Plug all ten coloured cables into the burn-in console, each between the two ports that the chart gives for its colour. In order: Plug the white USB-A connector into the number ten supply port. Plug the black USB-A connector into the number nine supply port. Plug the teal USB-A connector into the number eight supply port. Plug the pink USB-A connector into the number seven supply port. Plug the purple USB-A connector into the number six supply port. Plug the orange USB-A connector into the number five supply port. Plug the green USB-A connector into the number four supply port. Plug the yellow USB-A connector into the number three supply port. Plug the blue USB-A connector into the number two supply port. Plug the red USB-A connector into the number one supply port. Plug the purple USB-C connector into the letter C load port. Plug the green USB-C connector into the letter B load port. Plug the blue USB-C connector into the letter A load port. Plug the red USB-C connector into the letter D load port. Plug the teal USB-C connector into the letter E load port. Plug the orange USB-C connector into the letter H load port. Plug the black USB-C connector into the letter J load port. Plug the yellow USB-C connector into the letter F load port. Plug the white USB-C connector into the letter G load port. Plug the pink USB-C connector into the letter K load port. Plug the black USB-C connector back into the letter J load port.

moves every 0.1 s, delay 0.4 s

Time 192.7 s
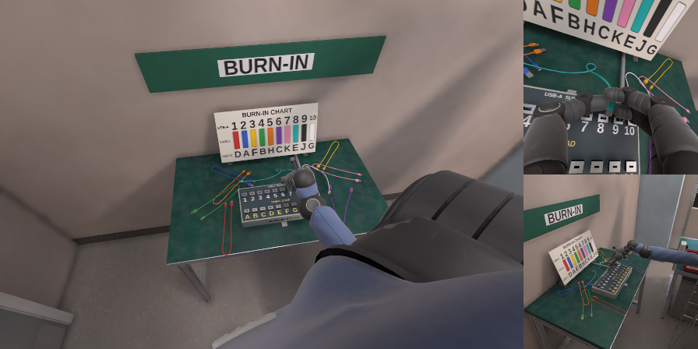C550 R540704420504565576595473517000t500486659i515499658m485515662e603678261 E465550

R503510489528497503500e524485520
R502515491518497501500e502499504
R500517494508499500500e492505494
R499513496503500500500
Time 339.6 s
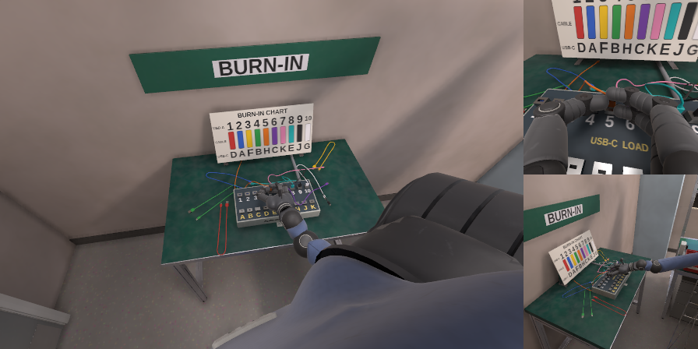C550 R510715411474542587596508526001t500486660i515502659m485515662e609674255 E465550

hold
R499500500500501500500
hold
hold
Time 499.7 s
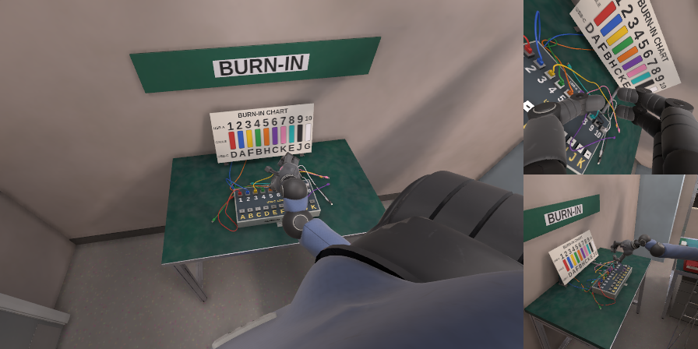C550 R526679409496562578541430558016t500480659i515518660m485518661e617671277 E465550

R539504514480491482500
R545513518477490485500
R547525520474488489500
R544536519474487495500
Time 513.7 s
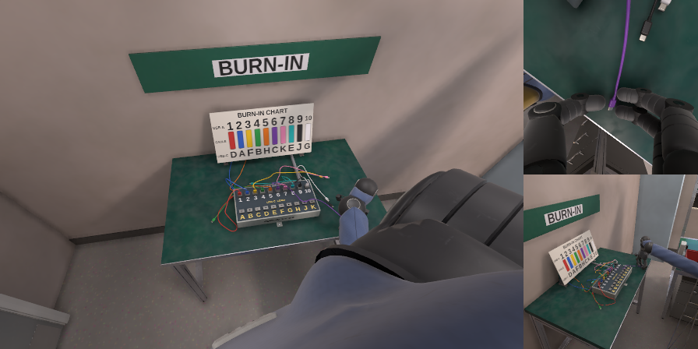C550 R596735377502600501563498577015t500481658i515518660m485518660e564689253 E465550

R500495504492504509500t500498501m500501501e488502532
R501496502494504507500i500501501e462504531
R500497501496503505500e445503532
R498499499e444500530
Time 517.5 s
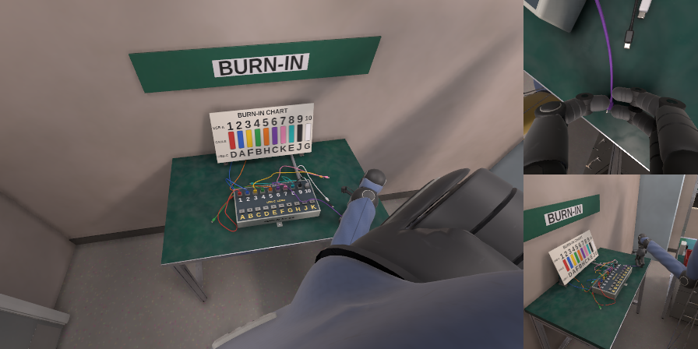C550 R595735380484598490571518568001t500487659i515510661m485511661e538690275 E465550

R500500498t500504498m500496499
hold
Ri500498499
Rt500504499m500496498
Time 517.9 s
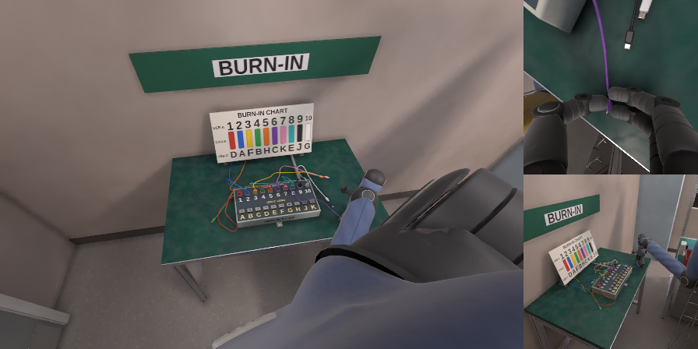C550 R595735380484598490571519568001t500485658i515506660m485511660e538690275 E465550

R500499499
hold
hold
hold
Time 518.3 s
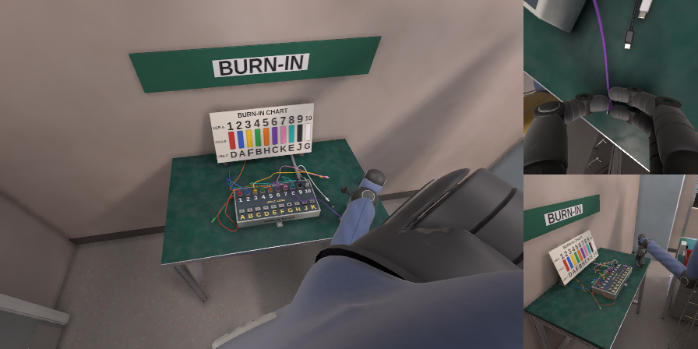C550 R595735380484598490571518568000t500487657i515506660m485510660e538690275 E465550

R500498499t500505498i500496498m500494497
R500496499
R500493499
R499490498t500505498i500496498
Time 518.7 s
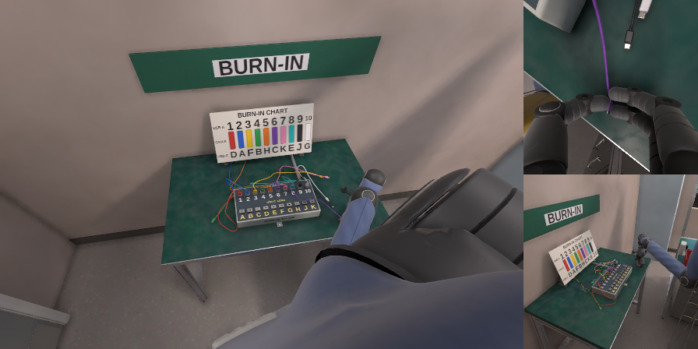C550 R595735380484598490571518568000t500487658i515506660m485511660e538690275 E465550

R499488498
R500488499
R500491499
R500496499
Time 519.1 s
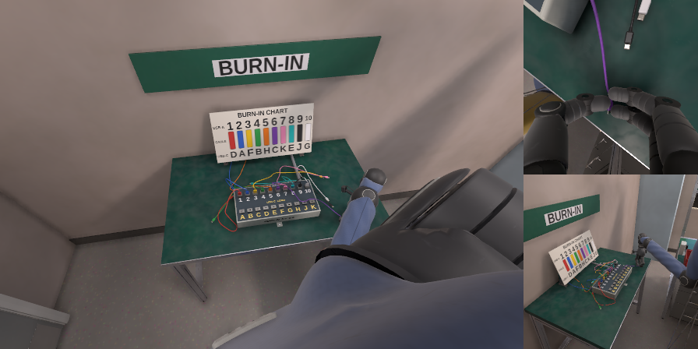C550 R595733380484598490571518568000t500488658i515505660m485511661e538690275 E465550

hold
hold
R500495499504501498500
R499489498508501495500
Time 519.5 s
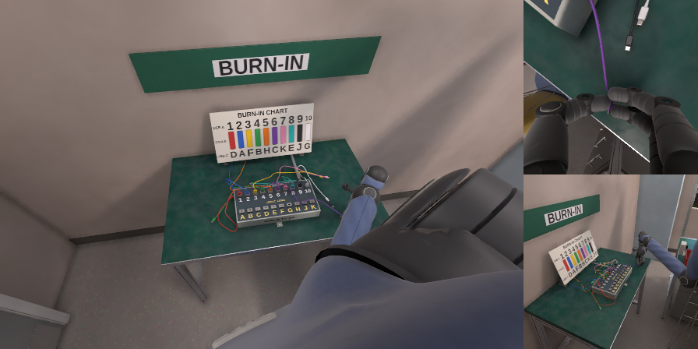C550 R595730380484598490571518568000t500488658i515505660m485511661e539690276 E465550

R499479498507503490500
R499471499506504487500e523501472
R500472500507503486500e524500472
R500477501508501486500e522499472
R500480501509499486500e529498470
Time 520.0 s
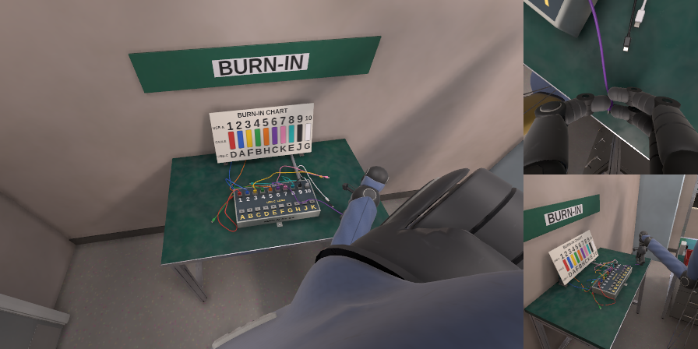C550 R594727380489599497572510568000t500488658i515505660m485511661e539690269 E465550

R500480501510499487500
R500480501510499488500
R500483501511500492500
R501486501512501497500
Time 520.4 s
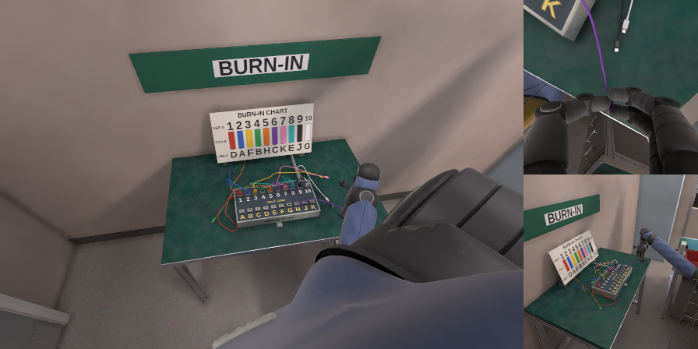C550 R595716381511599507574487566000t500488658i515505660m485511661e552690256 E465550

R501487501513502499500
R500487501513502499500
R501487501513502499500
R502487502513502499500
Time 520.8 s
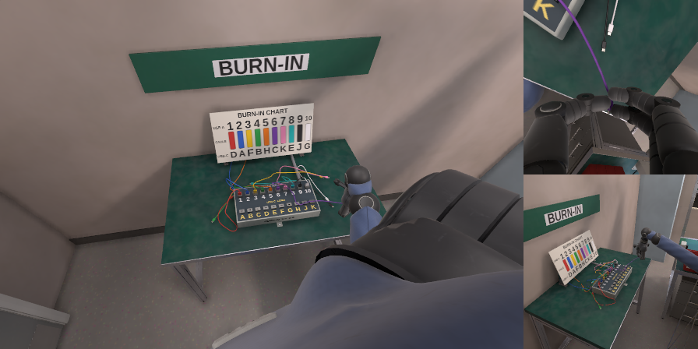C550 R595709383527594521570466562000t500488658i515505660m485511661e573686243 E465550

R503487502513502499500
R502484503518505503500e559469476
R501478505527512511500e543469467
R502472507532516518500e505483459
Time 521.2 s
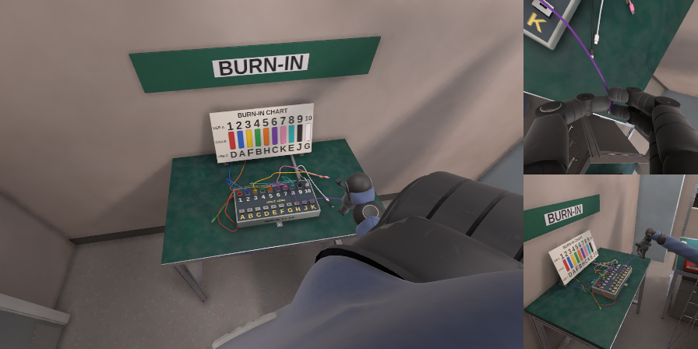C550 R596704384529588537572454553000t500488658i515505660m485511661e589679233 E465550

R502469508531515521500e471499458
R501468509528512522500e469502465
R501471510520507517500e490497482
R503475510512503510500e512493498
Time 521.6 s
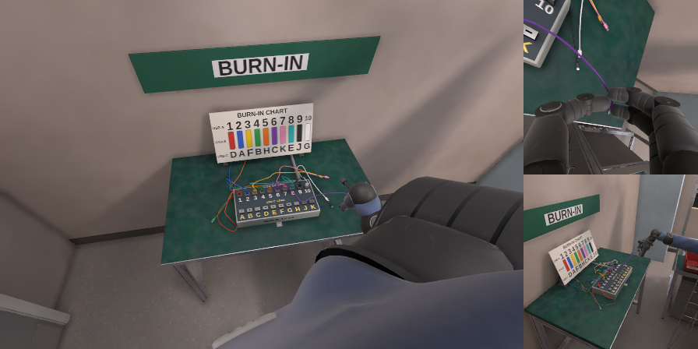C550 R596696387528576558581449528000t500488658i515505659m485511661e608667222 E465550

R503480509506500505500e519493505
R502486506e514496507
R499492502e507498505
Re504498503
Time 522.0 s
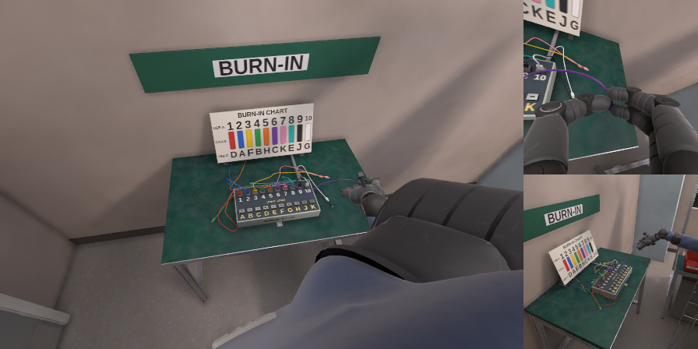C550 R597683392520560578595469500000t500488658i515504659m485511661e604667214 E465550

hold
R499499500
hold
hold
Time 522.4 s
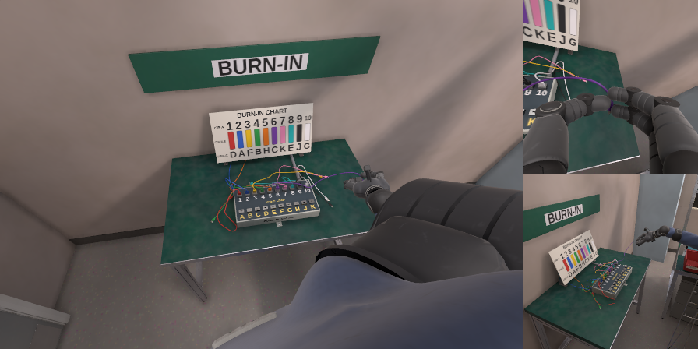C550 R597678394518558580596472499000t500488658i515504659m485511661e606665215 E465550

R499500501
R498500501
hold
hold
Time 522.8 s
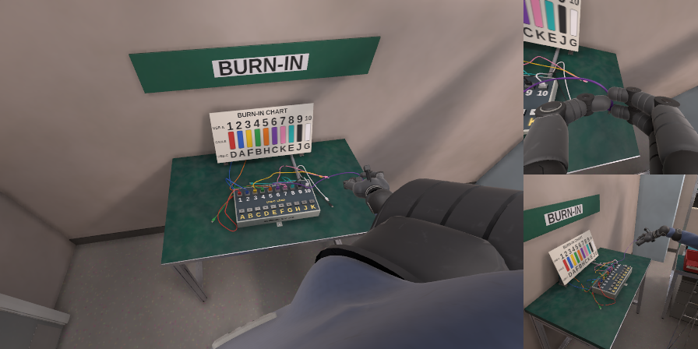C550 R598678394518558580596471499000t500488658i515504659m485511661e606665215 E465550

hold
B501502500
B504508500
B508518500
